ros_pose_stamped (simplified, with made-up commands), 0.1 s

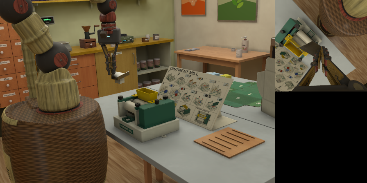R 290 63 980, 0 1 -100, -81 59 1, 1. Base. Camera -219 -1152 1254, 44 85 -28, 88 -47 -6
pose: {position: {x: 0.2900, y: 0.0629, z: 0.9801}, orientation: {x: -0.452, y: 0.892, z: 0.007, w: 0.002}}
gripper: {position: 0.0011}
base: {forward: 0.0000, left: 0.0000, turn_left: 0.000}

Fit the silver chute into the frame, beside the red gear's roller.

pose: {position: {x: 0.2893, y: 0.0415, z: 0.9615}, orientation: {x: -0.380, y: 0.925, z: 0.000, w: 0.000}}
gripper: {position: 0.0000}
